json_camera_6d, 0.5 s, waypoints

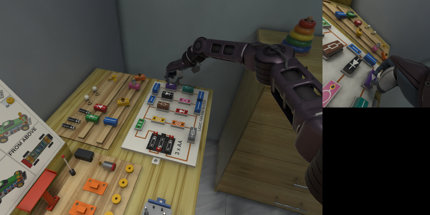R 48 -106 846, -5 71 71, -95 -25 18, 7, tips 12 27 103, 12 56 105, 6 36 63, -8 33 56, -18 33 50. Base. Camera 568, 2 -72 -70
{"arm": {"position": [0.048, -0.106, 0.846], "rotation": [-0.301, 0.664, -0.685, -0.952, -0.247, 0.179], "gripper": 0.007, "thumb": [0.012, 0.027, 0.103], "index": [0.012, 0.056, 0.105], "middle": [0.006, 0.036, 0.063], "ring": [-0.008, 0.033, 0.056], "little": [-0.018, 0.033, 0.050]}, "base": [0.000, 0.000, 0.000]}

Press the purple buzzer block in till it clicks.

{"arm": {"position": [0.046, -0.104, 0.851], "rotation": [-0.293, 0.666, -0.686, -0.956, -0.219, 0.196], "gripper": 0.032, "thumb": [0.014, 0.005, 0.105], "index": [0.012, 0.066, 0.106], "middle": [0.006, 0.037, 0.062], "ring": [-0.009, 0.034, 0.055], "little": [-0.018, 0.033, 0.050]}, "base": [0.000, 0.000, 0.000]}
